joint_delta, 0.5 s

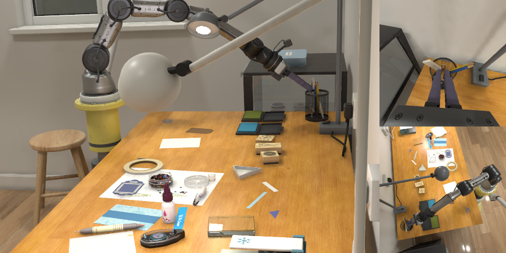R joints -18 30 57 38 119 -7 67, 691 197 865, 77 13 -62, 16 -99 -1, 7. Camera 727 -1833 1351, -21 93 -29, 98 21 -6

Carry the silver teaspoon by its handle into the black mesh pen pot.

R500499502499499500500518
